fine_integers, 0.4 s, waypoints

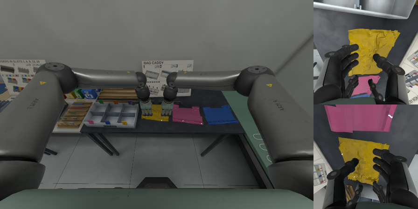R 601 -61 825, 19 6 -98, -98 0 -19, 35, tips 0 -27 145, 23 25 146, 0 26 147, -23 25 147. L 602 61 826, 19 -7 -98, 98 -1 19, 35, tips 0 27 145, 23 -26 147, 0 -25 146, -23 -25 147. Base. Head 0 49. Camera 134 0 1431, 66 0 -76, 0 -100 0
60105,-6144,82471,-21018,20833,-1445,3514,0,-2715,14518,2303,2545,14641,0,2569,14676,-2303,2549,14690,60159,6090,82647,21036,20766,1258,3495,0,2720,14466,2303,-2550,14652,0,-2546,14625,-2303,-2531,14656,0,0,0,3,8516

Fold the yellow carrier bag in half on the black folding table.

60146,-7918,82384,-21021,20834,-1442,3520,0,-2764,14507,2303,2554,14635,0,2578,14670,-2303,2558,14684,67379,2327,81637,21563,20549,1663,3467,0,2734,14461,2303,-2559,14646,0,-2554,14619,-2303,-2539,14650,3,-1,0,6,8517
